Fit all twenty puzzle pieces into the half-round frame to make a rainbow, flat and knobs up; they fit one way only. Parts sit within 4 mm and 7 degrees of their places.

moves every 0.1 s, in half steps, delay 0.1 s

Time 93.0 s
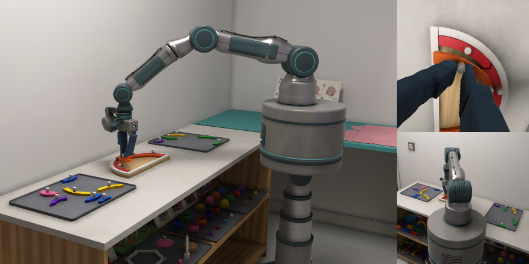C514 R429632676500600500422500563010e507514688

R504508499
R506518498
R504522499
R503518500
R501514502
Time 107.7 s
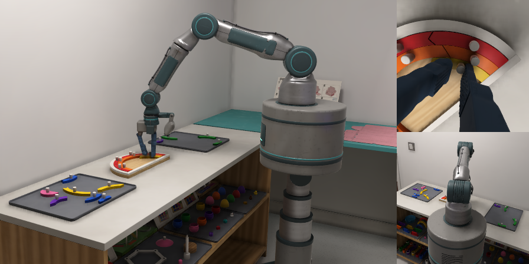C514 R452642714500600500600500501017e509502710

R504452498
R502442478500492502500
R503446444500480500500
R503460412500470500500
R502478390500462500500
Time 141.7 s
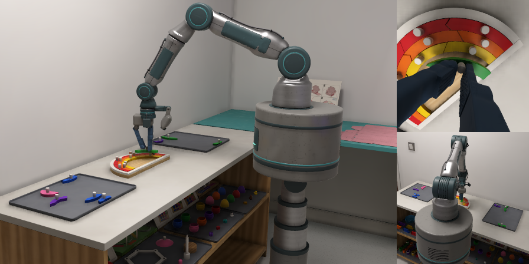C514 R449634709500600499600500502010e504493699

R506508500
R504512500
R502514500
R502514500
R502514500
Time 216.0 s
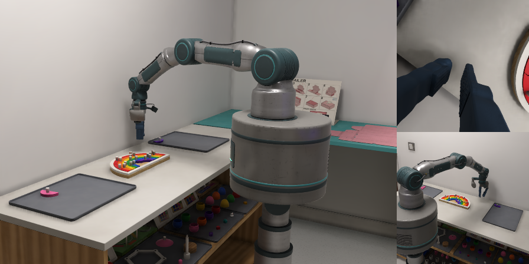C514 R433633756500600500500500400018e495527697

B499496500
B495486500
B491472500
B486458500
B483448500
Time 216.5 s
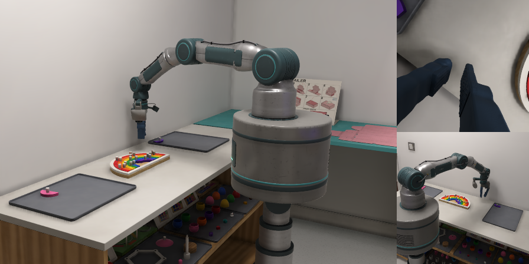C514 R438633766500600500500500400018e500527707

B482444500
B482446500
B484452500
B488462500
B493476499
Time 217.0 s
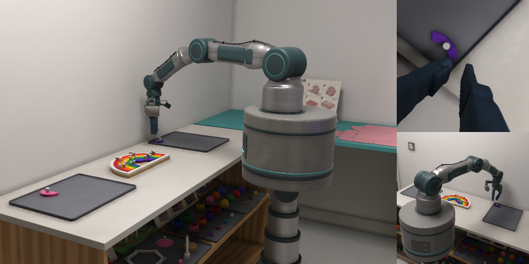C514 R449634790500600500500500400018e511527731

hold
hold
R502494496
hold
hold
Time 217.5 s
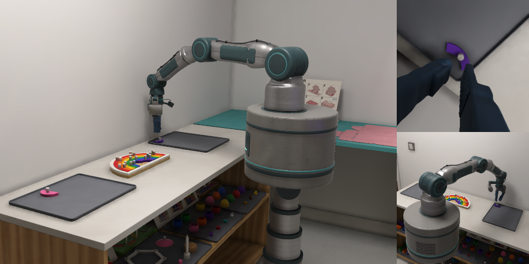C514 R450633793500600500500500400018e512527734

hold
hold
R504508496500502500500
R504522496500504500500
R504534494500506500500
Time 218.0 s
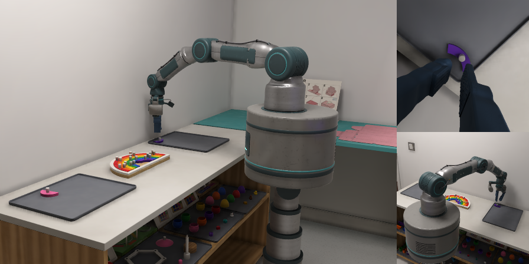C514 R451635793500600500499500400018e512529734

R502534494
R504530496
R504524498
R504516498
R502510496
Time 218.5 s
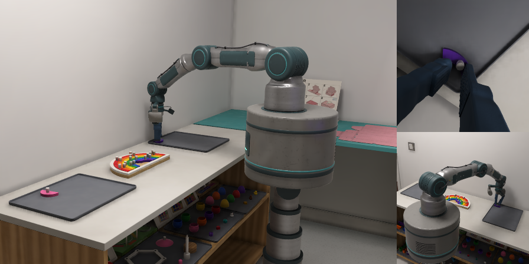C514 R451644793500600500497500400018e512537734

hold
hold
R504498496500500500491
hold
hold
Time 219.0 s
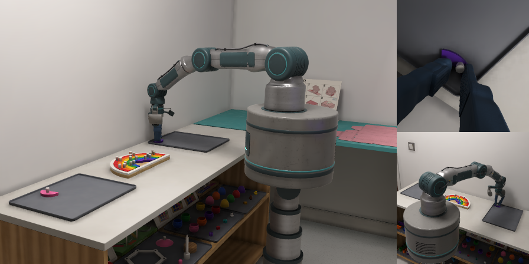C514 R451645793500600500497500400011e512537734

hold
R502496498
R502486498
R502474498
R502458498
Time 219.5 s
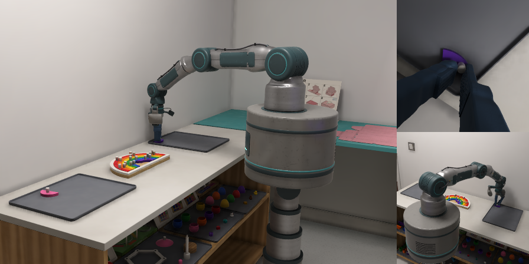C514 R451643793500600500497500400010e512535734

R504450496
R504458498
R502472498
R502486498
hold
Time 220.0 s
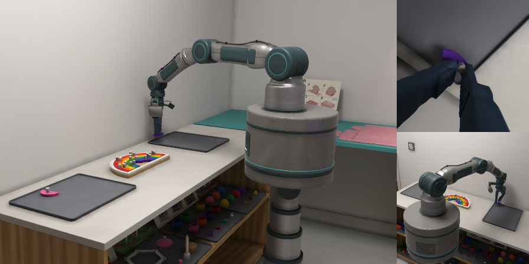C514 R451635793500600500497500400010e512528734

R504496496
hold
hold
hold
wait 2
R504496496
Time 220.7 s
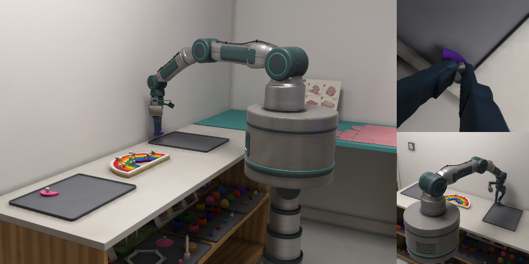C514 R451635793500600500497500400010e512528734

hold
hold
hold
R502482492502504502500
R501470482502510502500
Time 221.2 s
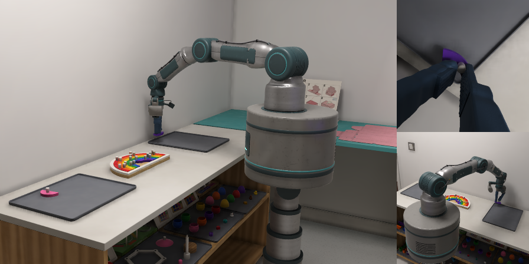C514 R451634793500600500496500400010e512525734

R498460454500526500500
R495466426500544500500
R490472400500558500500
R489482384500568500500
R489490375499574498500
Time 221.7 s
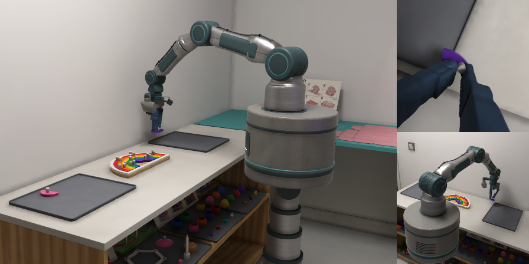C514 R448627769500600501450501414010e509506724

R488494372499578498500
R487496371498580501500
R489496369499580501500
R488496369500578500500
R487498369500578500500
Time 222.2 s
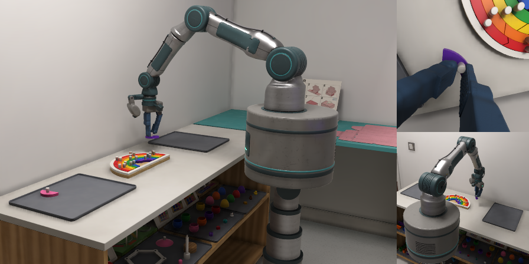C514 R445626739500600501408500461010e503493707

R488498369498580499500
R488496371498580499500
R489498374500578500500
R489498376500574500500
R490502390498566502500
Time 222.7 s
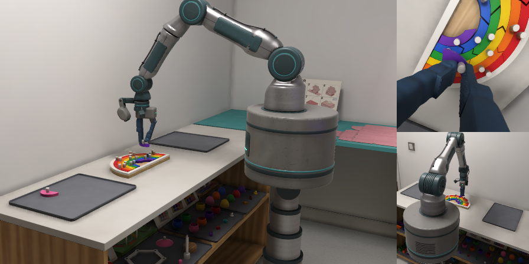C514 R442627705500600501405500531010e499488688

R492508410498556501500
R497520440498538501500
R499528466500522500500
R500528486
R499520496
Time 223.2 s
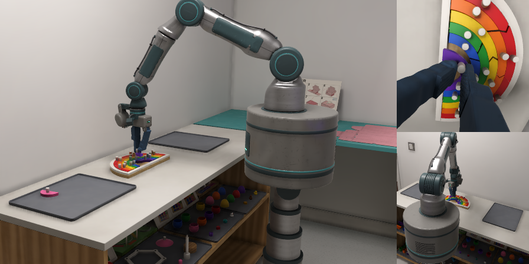C514 R440632691500600501419500558010e495491680

R503512500498500501500
hold
hold
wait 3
R500498500
hold
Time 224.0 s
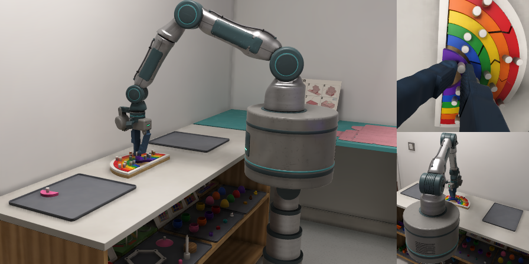C514 R440634691500600500419500558010e494492681

R501498502
hold
hold
R502500499
R503504500
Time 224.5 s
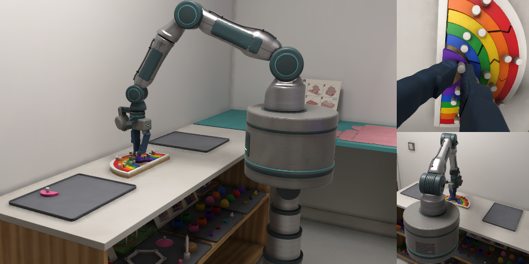C514 R440635691500600500419500558010e494492681

R503510500
R503514500
R503516498
R503514498
R502512499
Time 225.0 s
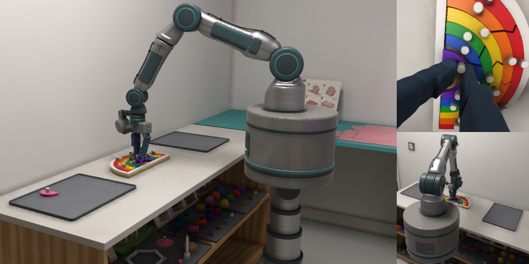C514 R440639691500600500419500558010e493495681

R501510502
R501508502
R502506499
R500504497
R500504497500498500500
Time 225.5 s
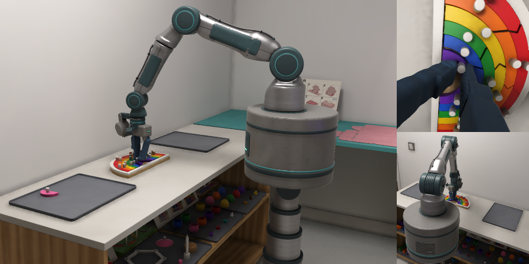C514 R440641691500600500419500558010e492498681

R500504497
R502504499
hold
hold
R500500500500500500507
hold
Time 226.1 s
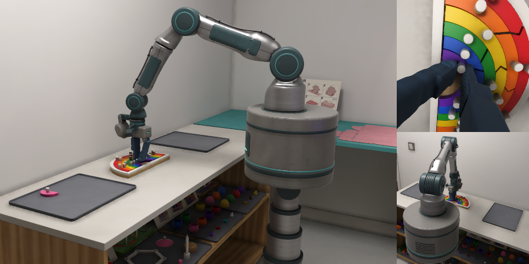C514 R440642691500600500418500558010e492499681

hold
hold
R503494500
R503486500
R500470500
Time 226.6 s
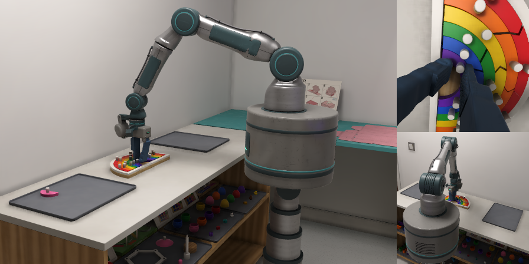C514 R440642691500600500418500558017e492498681

R499450498500498500500
R481440484500486500500
R453446460500468500500
R427464438500452500500
R409482427500442500500
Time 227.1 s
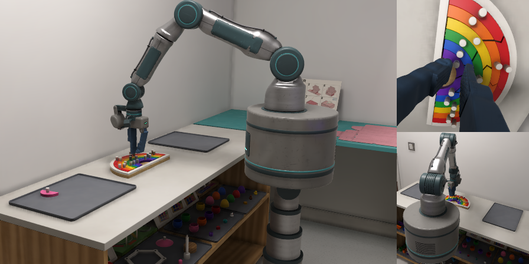C514 R433630686500600500410500544017e493494676

R403494420500436500500
R402498419500436500500
R407500423498438500500
R412502429498442502500
R425506438498450502500
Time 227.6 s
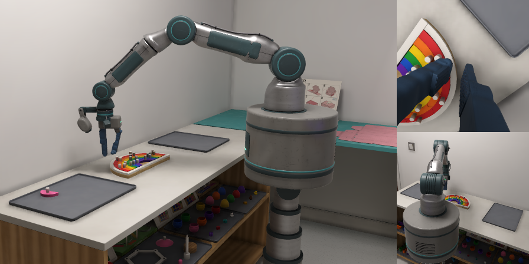C514 R405629664501600500401501484017e486514664

R441512450500460502500
R463518468500474502500
R485520489499488504500
R498514499
R504504501499500502500
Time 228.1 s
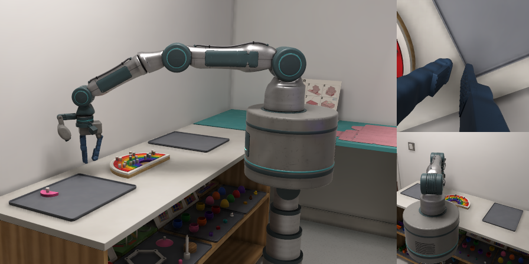C514 R396634656500600500407500463017e483531659

R504500501
hold
hold
B501503500
B504512500
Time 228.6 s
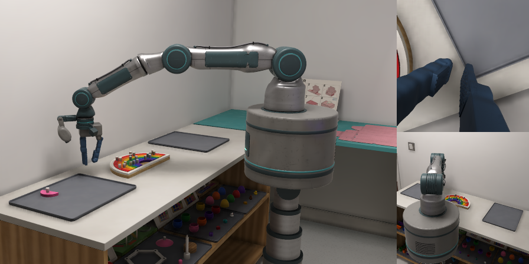C514 R396634656500600500407500464017e483532659

B509525500
B513538500
B517548500
B519555500
B521559500
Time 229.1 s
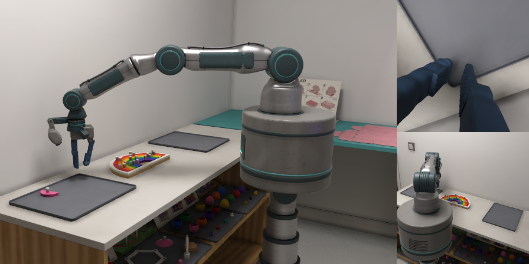C514 R388634640500600500407500464017e474532640

B521560500
B520558500
B518552500
B515542500
B510530500
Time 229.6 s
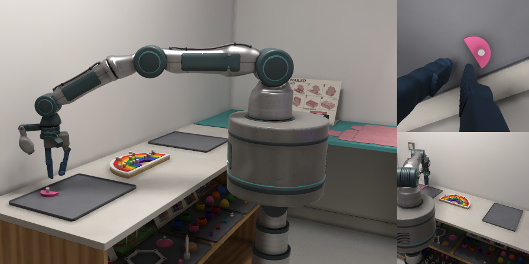C514 R374634611500600500407500464017e461531613

B506518500
hold
hold
hold
hold
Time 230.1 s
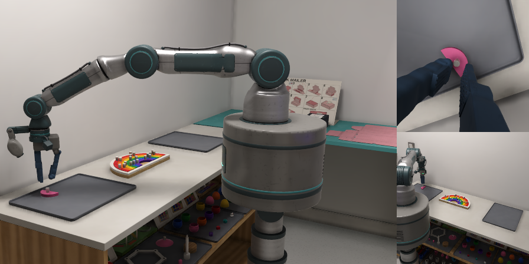C514 R371634606500600500407500464017e459531609

hold
R503508508
R505518515
R505528515
R503530508
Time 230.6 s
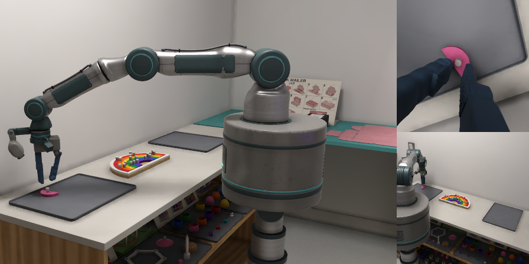C514 R371637607500600500407500464017e459535610

R505530504
R506526502
R504518500
R504512500
hold
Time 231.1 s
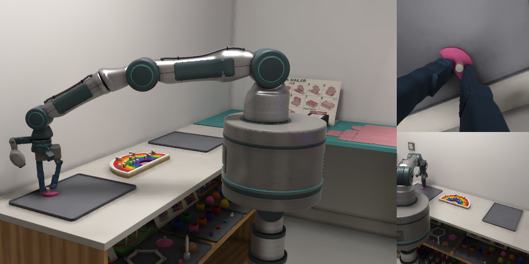C514 R371645608500600500407500464017e459543610

R506500502
R506500502500500500492
hold
hold
hold
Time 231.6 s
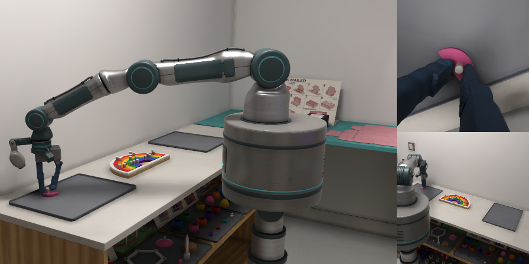C514 R371644608500600500407500464011e459543610

R506500500500502500497
R506490500
R506476500
R506458502
R506448502
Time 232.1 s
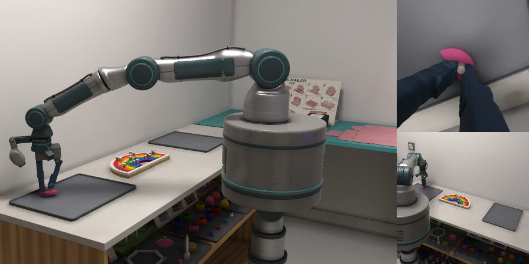C514 R371641608500600500407500464010e459538610

R504458501
R504472500
R504486500
hold
R504496501
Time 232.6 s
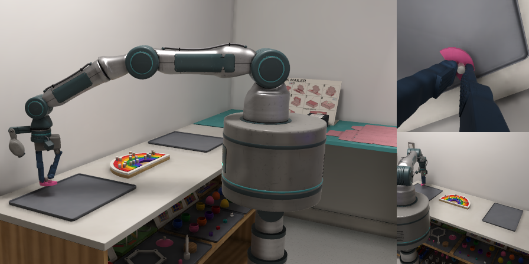C514 R371635608500600500407500464010e459532610

hold
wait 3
R506496500
hold
hold
hold
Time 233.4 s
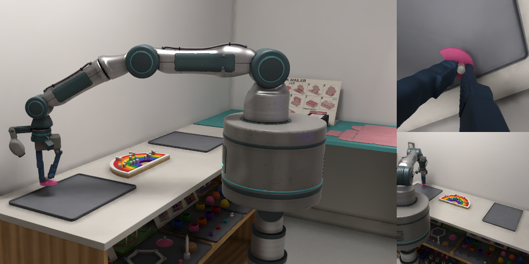C514 R371635608500600500407500464010e459531610

R509484505500502500500
R516470515500506500500
R533462536500518500500
R552464555500530500500
R569472574500540500500
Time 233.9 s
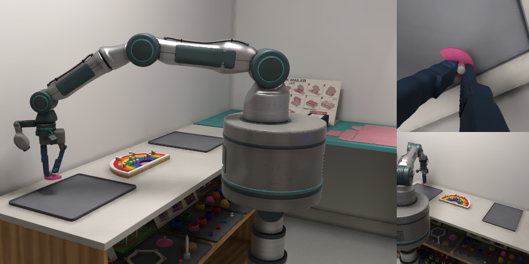C514 R377629614500600500403500476010e460516613

R580482586500546500500
R586490593500550498500
R587494597500552498500
R588496596500552498500
R590496596500552498500
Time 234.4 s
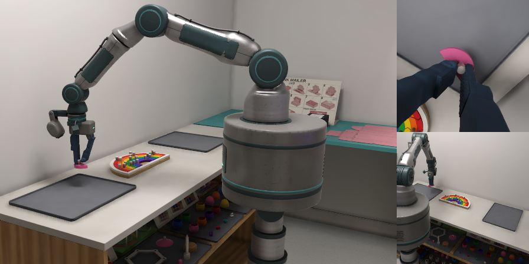C514 R399627638500600500402500521010e468497628

R589496598500552500500
R588498598502552499500
R586498598501554497500
R586498599501554497500
R585496599502552499500
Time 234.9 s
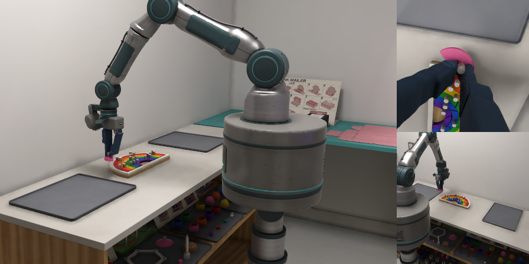C514 R422627665500600499424500565010e477487644

R587496596502552499500
R585496596501552499500
R582500593501550498500
R571502582501544498500
R559508567501536498500
